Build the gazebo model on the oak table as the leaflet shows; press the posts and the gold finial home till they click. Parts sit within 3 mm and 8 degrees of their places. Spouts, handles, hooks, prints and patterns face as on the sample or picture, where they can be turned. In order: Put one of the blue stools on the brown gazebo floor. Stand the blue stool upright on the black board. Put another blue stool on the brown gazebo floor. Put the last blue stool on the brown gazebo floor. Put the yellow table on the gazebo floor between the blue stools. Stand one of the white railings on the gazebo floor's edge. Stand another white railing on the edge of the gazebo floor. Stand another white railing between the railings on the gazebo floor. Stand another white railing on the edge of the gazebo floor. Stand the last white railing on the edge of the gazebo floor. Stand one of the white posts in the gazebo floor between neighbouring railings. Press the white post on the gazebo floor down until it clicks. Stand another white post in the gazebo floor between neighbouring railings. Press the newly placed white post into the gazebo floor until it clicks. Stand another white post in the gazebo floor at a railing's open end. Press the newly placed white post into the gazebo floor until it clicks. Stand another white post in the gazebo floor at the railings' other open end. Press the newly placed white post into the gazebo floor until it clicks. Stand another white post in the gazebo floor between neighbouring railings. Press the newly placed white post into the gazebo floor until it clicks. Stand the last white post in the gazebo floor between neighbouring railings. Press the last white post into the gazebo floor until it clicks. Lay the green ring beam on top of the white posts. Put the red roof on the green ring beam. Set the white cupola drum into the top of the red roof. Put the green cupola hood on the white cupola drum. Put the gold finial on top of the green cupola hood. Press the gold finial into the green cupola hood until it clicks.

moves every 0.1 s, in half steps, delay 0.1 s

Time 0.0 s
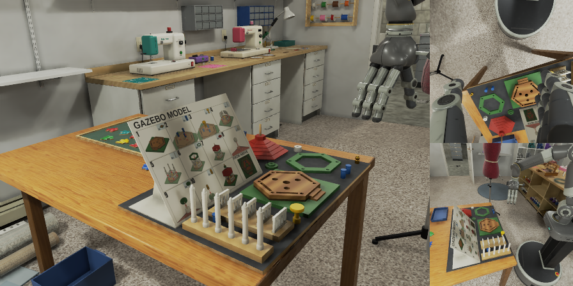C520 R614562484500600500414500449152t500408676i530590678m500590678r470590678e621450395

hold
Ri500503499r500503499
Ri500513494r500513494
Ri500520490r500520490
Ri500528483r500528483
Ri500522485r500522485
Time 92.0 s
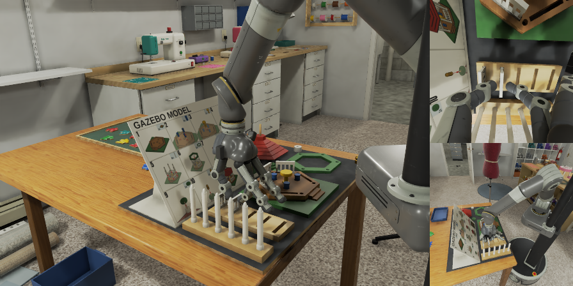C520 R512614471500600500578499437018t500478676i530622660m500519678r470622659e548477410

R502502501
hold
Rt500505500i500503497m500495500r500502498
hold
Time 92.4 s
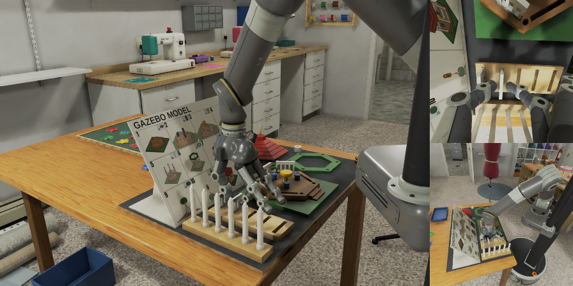C520 R512616471500600500578500437018t500478676i530622660m500519678r470622659e547477410

Rt500505500
Rt500505500m500495500r500503497
Rt500505500m500495500
Rt500505500m500495500
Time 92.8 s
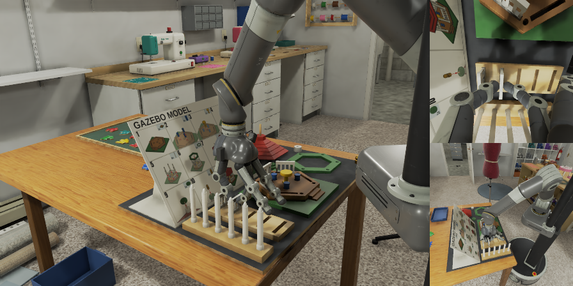C520 R512616471500600500578500437006t500484676i530621660m500513678r470621660e547477410

Rt500502499m500498499
Rt500504498i500502498m500493497r500502498
Rt500506497i500498502m500489495r500498502
Rt500507497i500494505m500488495r500494505
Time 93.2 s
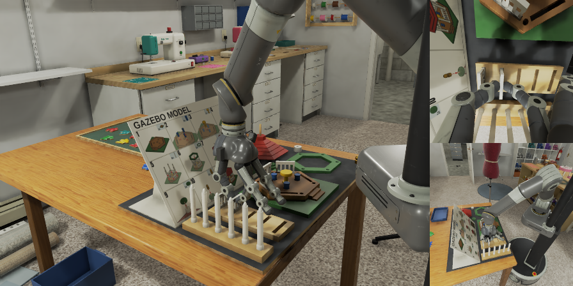C520 R512616471500600500578500437003t500486676i530619662m500512678r470620662e547477410

Rt500508497i500492506m500488495r500492506
Ri500492506r500492506
Ri500494504r500494504
Ri500494504r500494504
hold
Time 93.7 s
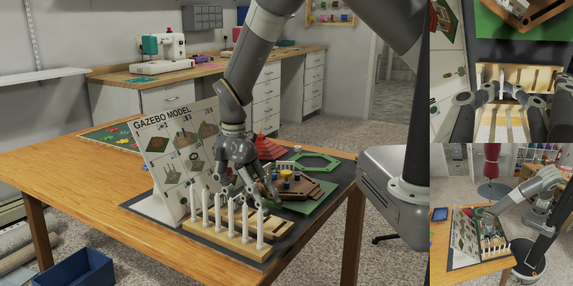C520 R512616471500600500578500437002t500487676i530611668m500512678r470611668e547477410

R500492500i500495503r500495503
R500480500
R502456501i500497502r500496502
R510430506500496500500i500497502r500496502
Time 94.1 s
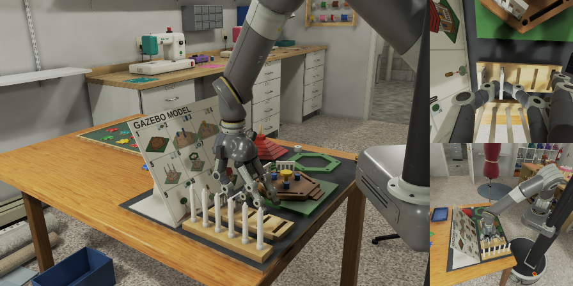C520 R512614471500600500578500437002t500487676i530605672m500512678r470605672e548476410

R523422516500488500500
R542432530499478498500i500499500r500496502
R557454542499470498500
R565478548498466499500
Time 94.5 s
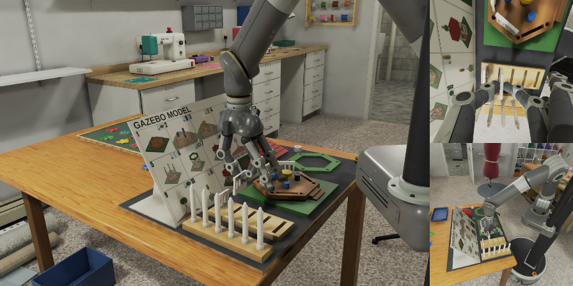C520 R517598475500600500583500445002t500487676i530602674m500512678r470601674e559467410

R568494550499464496500i500497501r500497501
R568500550499462496500
R567500548499462498500i500495502r500497501
R570500549499464498500i500495502r500497501
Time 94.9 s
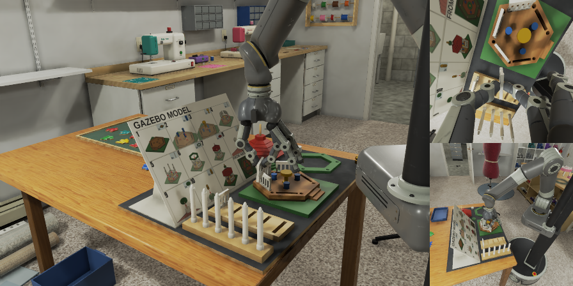C520 R532595486502600499595498470002t500487676i530600674m500512678r470597675e566462419

R567500548499464498500
R568500550501464498500
R568498550501464498500
R568498550499464498500
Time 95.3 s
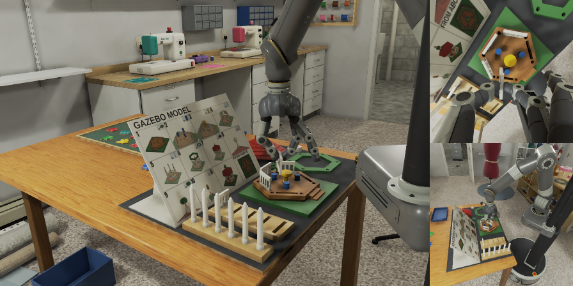C520 R547596497503600500600497498002t500487676i530595676m500512678r470594676e571460428

R567502548499464498500
R567504548501464498500
R557518540501470498500
R542540530501478498500
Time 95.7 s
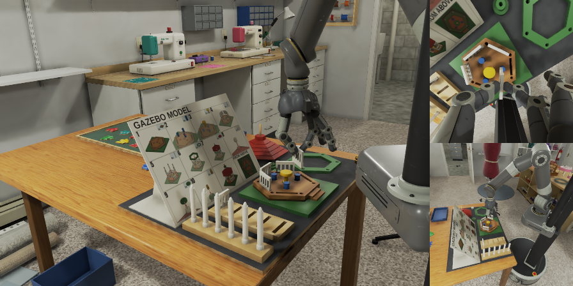C520 R562596508504600501596496526002t500487676i530595676m500512678r470594676e577460437

R524550518501486498500
R510542507
R504524501
hold
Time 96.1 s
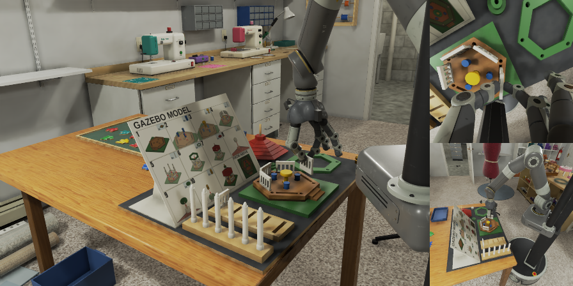C520 R569605512505600502593494537002t500487676i530595676m500512678r470594676e574464444

R499502498
hold
R500500500
R501504502501500502500
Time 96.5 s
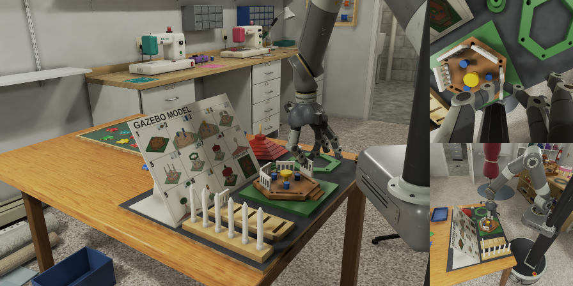C520 R569606512505600502593494537002t500487676i530595676m500512678r470594676e574464445

R500512500
R500518500501500502500
R500518500
R500518500
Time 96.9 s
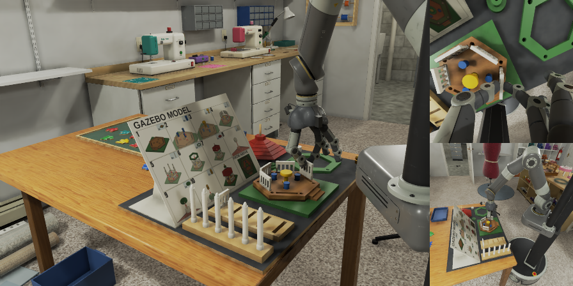C520 R569608512505600502593495537002t500487676i530595676m500512678r470594676e574465447

R500518500
R500512500
hold
hold
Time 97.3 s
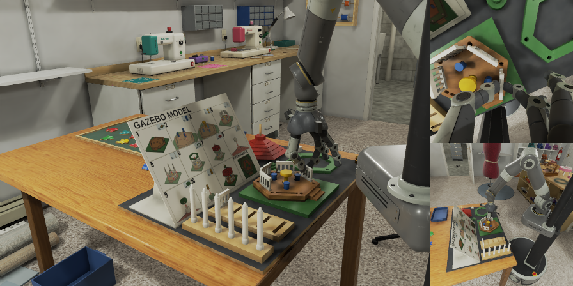C520 R568612512504600502593495537002t500487676i530595676m500512678r470594676e573467449

hold
R500500500
Rt500504499m500494498
Rt500501500m500499500
Rt500498500m500501500
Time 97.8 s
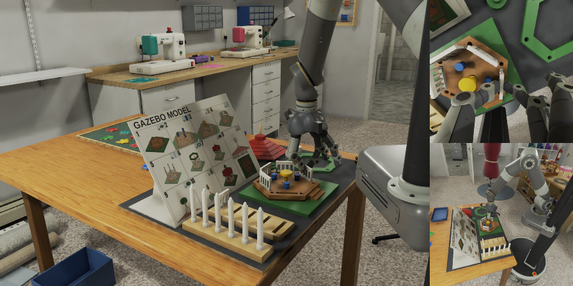C520 R569612512504600503593495537002t500486676i530595676m500512678r470594676e573467449

Rt500497500m500503500
Rt500496499m500504499
Rt500496500
Rt500497500i500511494r500511494
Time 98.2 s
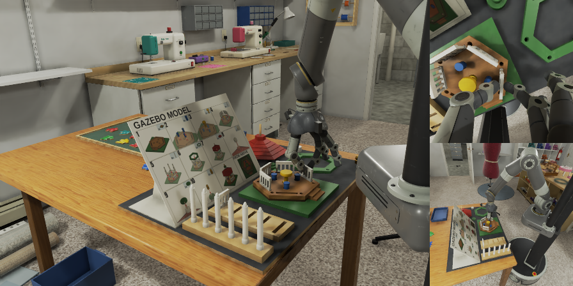C520 R569612512504600503593495537008t500484676i530595676m500515678r470594676e573466449

Ri500517491r500517491
R500492500i500517490r500517491
R500480500t500499500i500516489r500516490
R498468499t500497500i500513490m500502501r500514490
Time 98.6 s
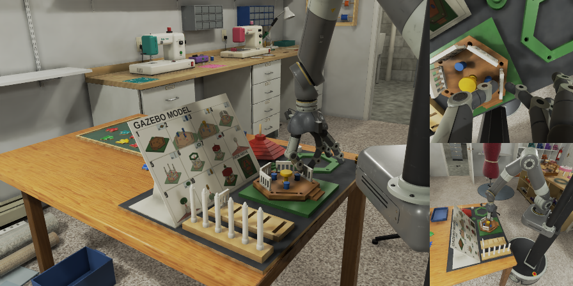C520 R568612512504600503593495537013t500481676i530610668m500517678r470609669e573466448

R493460496500504500500i500510492r500510491
R475466486500512500500i500506495m500502500
R454482475498522501500r500504496
R435496468498528501500r500505496e466508466
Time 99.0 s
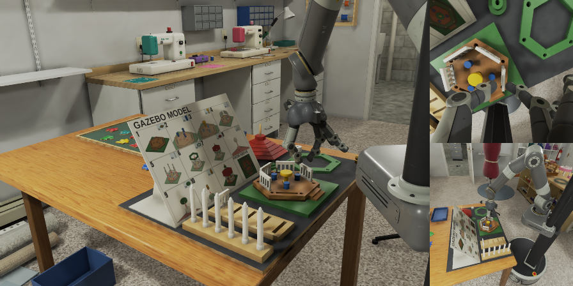C520 R566604511504600503594495533017t500479676i530623658m500519678r470620661e575463443

R428500464498534501500e460510461
R425498461501536502500e463510463
R423498461501536502500
R424500459499534502500
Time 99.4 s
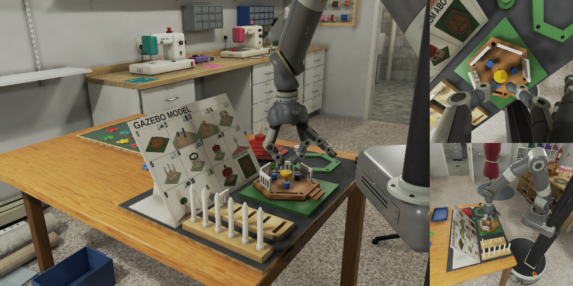C520 R553604504504600501599496512018t500478676i530624657m500519678r470624658e567465435

R424500459499534502500
R423498461501536502500
R423498461501536502500
R422498459501536502500
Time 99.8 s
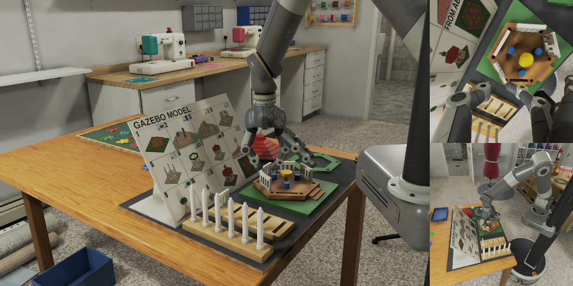C520 R533603494503600500598498481018t500478676i530624657m500519678r470625657e559468426

R425498461501536502500
R425498461501534502500
R425500461499534504500
R432502463499530502500
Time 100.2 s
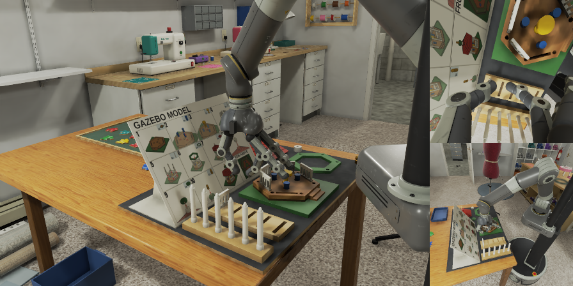C520 R516603485502600500589499454018t500478676i530624657m500519678r470625657e552473417

R446506471501524502500
R466514482501516502500
R485522492501508502500
R495520497
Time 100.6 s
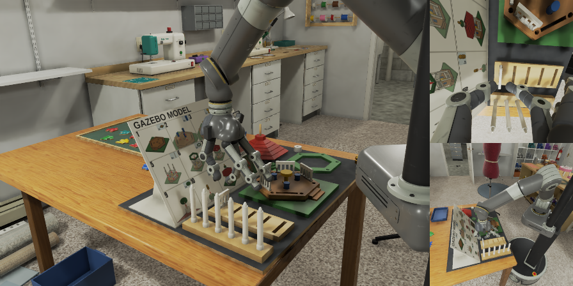C520 R504604478500600500578500438018t500478676i530624657m500519678r470625657e547478411

R500510500
hold
hold
hold
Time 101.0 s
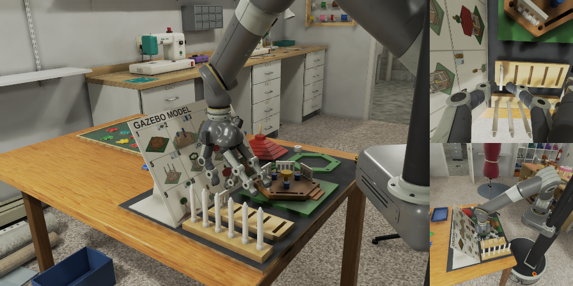C520 R503607478500600500578500437018t500478676i530624657m500519678r470625657e546479411

R500508500
R500518500
R500528500500502500500
R500534500
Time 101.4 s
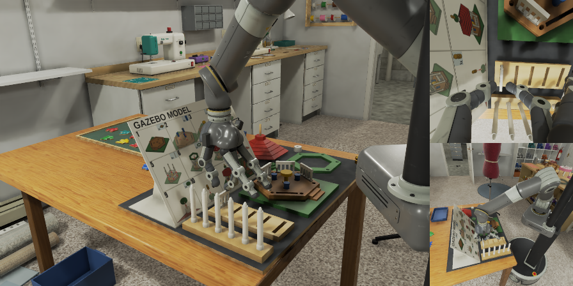C520 R503609478500600500578500437018t500478676i530624657m500519678r470625657e545480411

R500530500
R501520502
hold
R502502499
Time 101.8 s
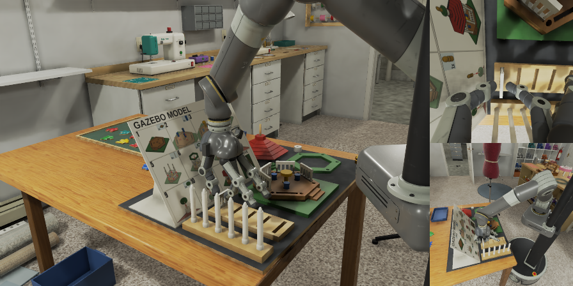C520 R503615478500600500577500436018t500478676i530624657m500519678r470625657e542483413

hold
Rt500505500m500496500
hold
Rt500505500m500496500
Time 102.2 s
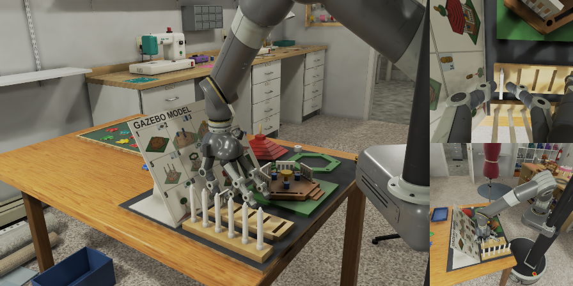C520 R503616478500600500577500436017t500479676i530624657m500519678r470625657e542483413

Rt500505500m500496500
Rt500505500m500496500
Rt500505500m500496500
Rt500503500m500499500
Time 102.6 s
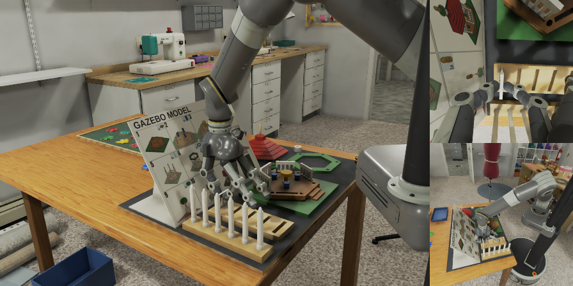C520 R503616478500600500577500436006t500485676i530624657m500514678r470625657e542483413

Rt500502498i500499501m500496498r500499501
Rt500505497i500494505m500491496r500496503
Rt500507497i500493506m500488495r500492507
Rt500507497i500492506r500493506
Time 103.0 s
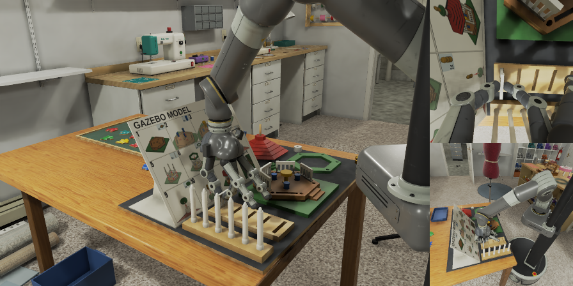C520 R503616478500600500577500436004t500486676i530624658m500513678r470624657e542483413

Ri500492506r500492506
Ri500492506r500492506
Ri500492505r500492506
Ri500492505r500492505
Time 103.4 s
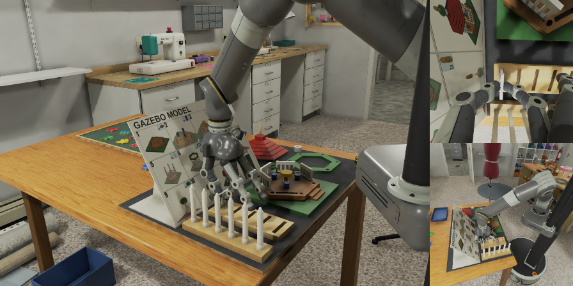C520 R503616478500600500577500436002t500487675i530613666m500512677r470613666e542483413

R500492500i500492505r500494504
R500482500i500492505r500497502
R506472498500496500500i500492504r500496502
R514470498500488500500i500493503r500498501
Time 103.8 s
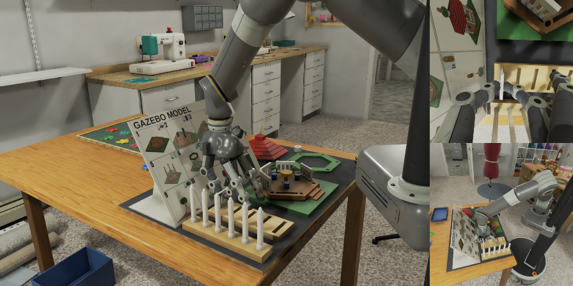C520 R503614478500600500577500436002t500487675i530603672m500512677r470606671e543482412

R525476499500478500500
R533486499499470498500i500497502r500497501
R537492498499466498500
R538496496499464498500
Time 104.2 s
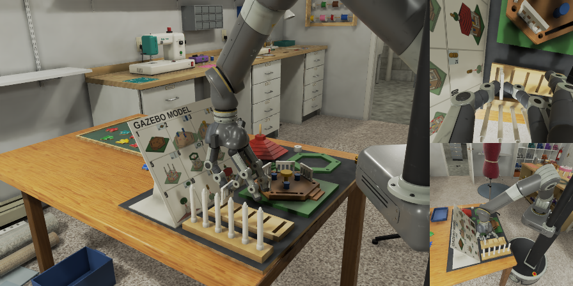C520 R508609478500600500586500449002t500487675i530596675m500512677r470603673e548477413

R538496496499464498500r500495502
R538494496499466498500
R538494496499466498500r500495502
R539496498499466498500
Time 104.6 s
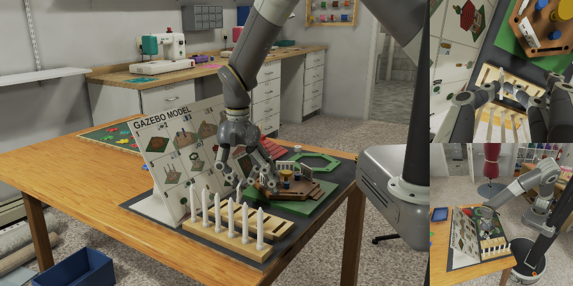C520 R517608477501600500597499475002t500487675i530595677m500512677r470597675e554471416

R539496498499466498500
R537496498499466498500
R537494498499466498500
R535496499499466498500
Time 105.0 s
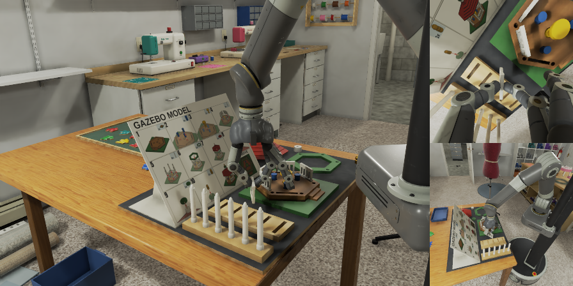C520 R525607476502600500600498502002t500487675i530595677m500512677r470595676e560466419

R533496499500464500500
R532494502500464500500
R530494504499466498500
R527496507499466498500
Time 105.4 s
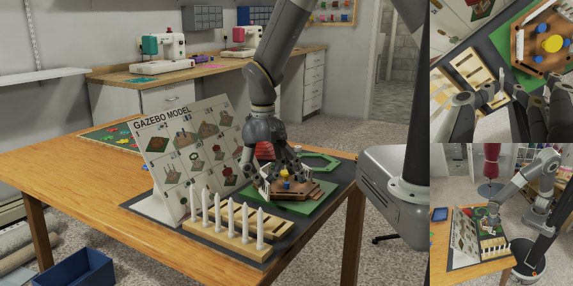C520 R533606476502600501596498529002t500487675i530595677m500512677r470595676e566462421

R524496506499466498500
R523494508499466498500
R522496511500466500500
R520496511502466499500
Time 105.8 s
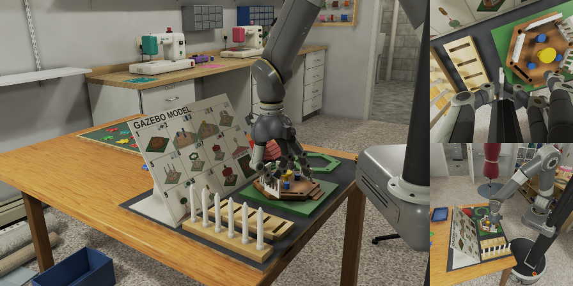C520 R538605478503600501584497554002t500487675i530595677m500512677r470595676e571460424

R518494514502466499500
R516494514499464498500
R516496514499464498500
R514496515500466500500
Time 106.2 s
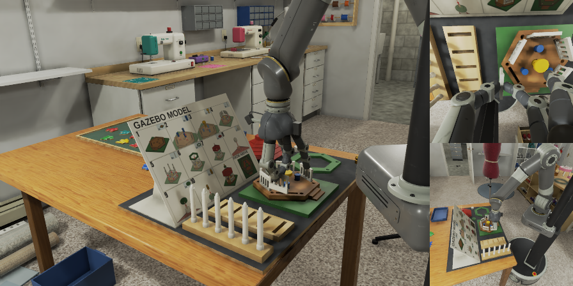C520 R542604481503600503566496575002t500487675i530595677m500512677r470595676e575458427

R516496514502466499500
R516496514502466499500
R516496514500466500500
R516494514500466500500
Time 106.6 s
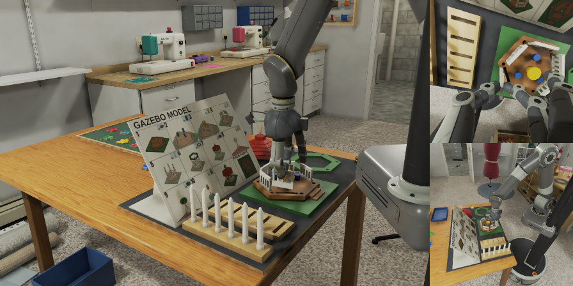C520 R546603484502600504544495590002t500487675i530595677m500512677r470595676e578457430

R514498515502466499500
R514504513502470499500
R510512507500478500500
R505520505500490500500
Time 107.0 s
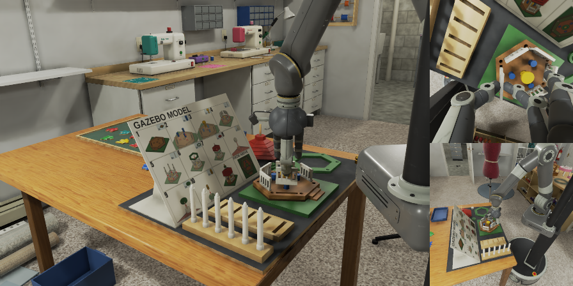C520 R549603487501600506520494598002t500487675i530595677m500512677r470595676e582456432

R502520501
R500510500500500500500
hold
hold
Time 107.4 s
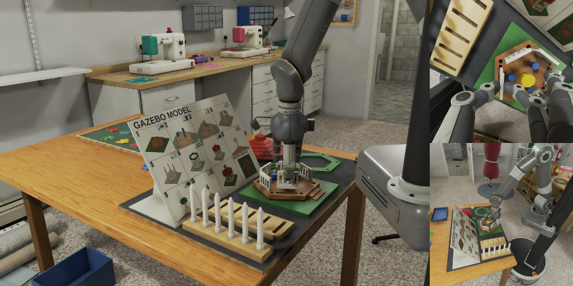C520 R550606488501600505515494599002t500487675i530595677m500512677r470595676e580457435

R499508498
R499518498501502502500
R500520500
R500518500
